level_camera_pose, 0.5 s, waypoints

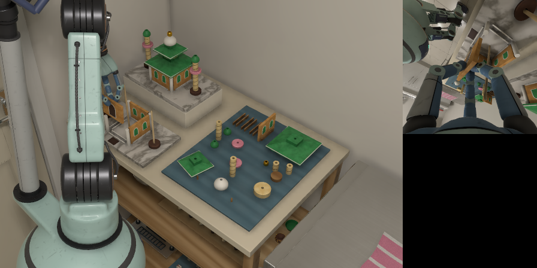R -283 1009 1267, 19 94 -28, 66 9 75, 5, tips 0 -16 147, 7 4 146, -7 5 146. Base. Camera 1180, 0 67 74, 100 0 0
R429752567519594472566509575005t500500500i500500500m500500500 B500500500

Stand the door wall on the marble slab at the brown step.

R430760567523593471569505572000t500505497i496496498m503495497
